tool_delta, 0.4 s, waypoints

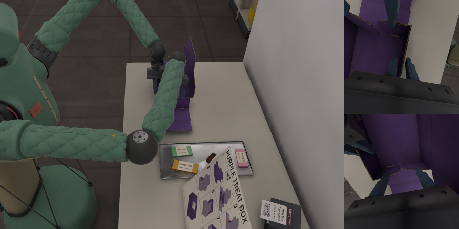R 61 1011 1144, 1 100 0, 99 -1 11, 75. L -26 1043 1212, 4 91 -41, -99 0 -10, 22. Base. Camera 1103, 3 71 71, 100 -5 0

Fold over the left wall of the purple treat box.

R499500506501500500501 L501502439502498489500 B500500500
